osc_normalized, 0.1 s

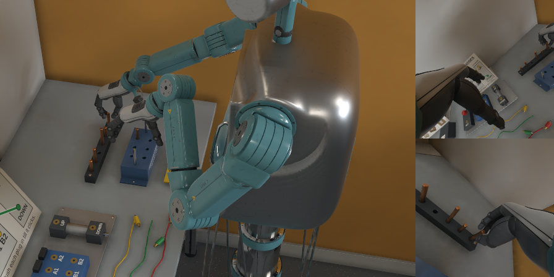R 531 -388 87, 7 0 -100, 100 -1 7, 13, tips 15 33 125, 24 61 126, 7 61 126. L 346 -23 351, 0 0 -100, -100 0 0, 96, tips 15 12 123, 21 -106 124, 4 -106 125. Base. Camera 13 1217 1565, 9 -72 -69, -99 -16 4

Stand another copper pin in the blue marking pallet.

[0.000, -0.002, -0.010, 0.000, 0.000, 0.000, 0.96, 0.000, 0.008, -0.003, 0.000, -0.010, -0.002, 0.000, -0.010, -0.003, 0.000, 0.000, 0.000, 0.000, 0.000, 0.000, -1.00, 0.000, 0.000, 0.000, 0.000, 0.000, 0.000, 0.000, 0.000, 0.000, 0.000, 0.000, 0.000]
